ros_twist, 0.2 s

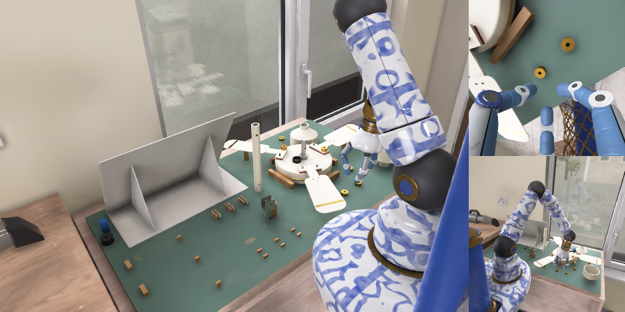R 351 -218 108, 8 17 -98, -96 -26 -12, 31, tips 0 -24 147, 20 12 147, -21 12 146. Base. Camera -174 554 733, 72 -47 -52, -58 -81 -8

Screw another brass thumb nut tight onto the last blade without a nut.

twist: {linear: {x: 0.064, y: -0.134, z: -0.028}, angular: {x: -0.37, y: 0.10, z: 0.51}}
gripper: {position: 0.033}
thumb: {thumb_x: 0.000, thumb_y: 0.000, thumb_z: 0.000}
index: {index_x: 0.000, index_y: 0.000, index_z: 0.000}
middle: {middle_x: 0.000, middle_y: 0.000, middle_z: 0.000}
cmd_vel: {linear: {x: 0.000, y: 0.000}, angular: {z: 0.00}}
